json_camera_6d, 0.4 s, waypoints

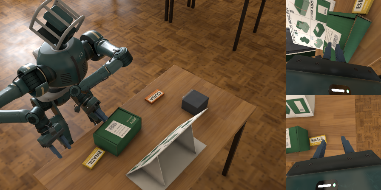R -356 253 1376, 49 79 36, -51 60 -62, 50. L -199 124 1600, 71 70 5, -45 40 80, 14. Base. Camera 1331, 0 -72 -70
{"right": {"position": [-0.356, 0.253, 1.376], "rotation": [0.707, -0.115, -0.698, -0.512, 0.597, -0.618], "gripper": 0.050}, "left": {"position": [-0.199, 0.124, 1.600], "rotation": [-0.535, 0.594, -0.601, -0.451, 0.401, 0.798], "gripper": 0.014}, "base": [0.000, 0.000, 0.000]}

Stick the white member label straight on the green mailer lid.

{"right": {"position": [-0.356, 0.253, 1.376], "rotation": [0.707, -0.115, -0.698, -0.512, 0.597, -0.617], "gripper": 0.050}, "left": {"position": [-0.192, 0.128, 1.598], "rotation": [-0.536, 0.592, -0.601, -0.530, 0.318, 0.786], "gripper": 0.001}, "base": [0.000, 0.000, 0.000]}
